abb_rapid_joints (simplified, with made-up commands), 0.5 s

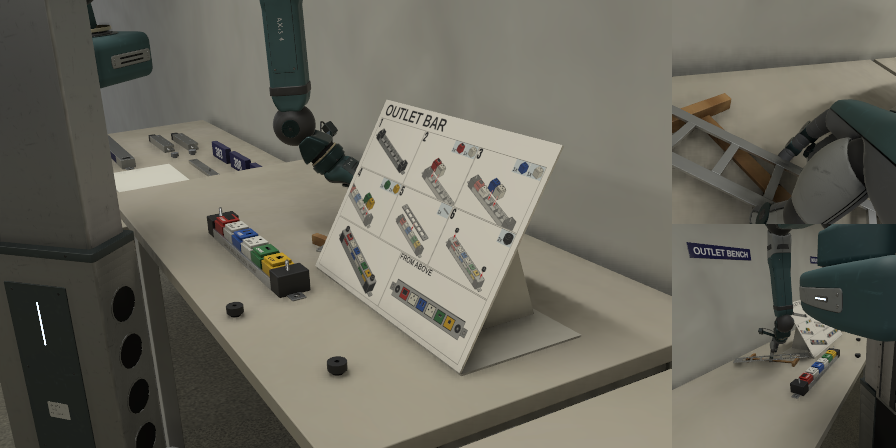R joints 76 71 108 -40 32, 212 -496 876, 35 -7 -94, -20 -98 0, 30, tips 14 16 125, 16 78 125, 6 44 67. Torso joints 860. Base. Camera -1101 -952 1343, 87 36 -32, 36 -93 -6
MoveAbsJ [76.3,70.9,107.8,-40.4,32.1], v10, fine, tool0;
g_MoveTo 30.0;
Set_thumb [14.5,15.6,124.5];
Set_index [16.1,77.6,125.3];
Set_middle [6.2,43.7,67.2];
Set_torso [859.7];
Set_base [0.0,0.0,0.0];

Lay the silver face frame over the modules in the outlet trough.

MoveAbsJ [74.3,68.7,110.4,-40.7,32.3], v50, fine, tool0;
g_MoveTo 16.4;
Set_thumb [16.8,34.0,120.6];
Set_index [17.1,57.7,121.3];
Set_middle [6.2,44.7,62.4];
Set_base [0.1,0.0,0.0];
